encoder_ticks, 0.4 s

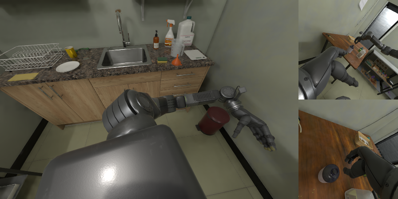R joints 51 59 -49 88 31 -84 73, 532 -486 171, 1 -7 -100, 62 -78 6, 19, tips 15 30 124, 23 63 125, 6 64 125, -10 40 66, -21 39 59. L joints 40 29 -27 79 114 -79 3, 450 83 247, -62 -72 -32, -75 66 -5, 96, tips 15 12 123, 21 -106 124, 4 -106 126, -12 -107 122, -28 -104 102. Torso joints 321. Base. Head 72 48. Camera 24 74 660, 19 64 -75, 95 -31 -2
2631,2714,1491,3052,2402,1093,2877,19,15,30,124,23,63,125,6,64,125,-10,40,66,-21,39,59,2498,2381,1735,2944,3343,1153,2086,96,15,12,123,21,-106,124,4,-106,126,-12,-107,122,-28,-104,102,321,0,0,2048,2868,2594

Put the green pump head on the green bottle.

2632,2713,1490,3051,2401,1092,2877,18,15,30,124,23,63,125,6,64,125,-10,40,65,-21,39,59,2500,2380,1735,2939,3343,1150,2083,96,15,13,123,21,-106,125,4,-106,126,-13,-107,122,-28,-105,102,321,52,16,2031,2868,2594
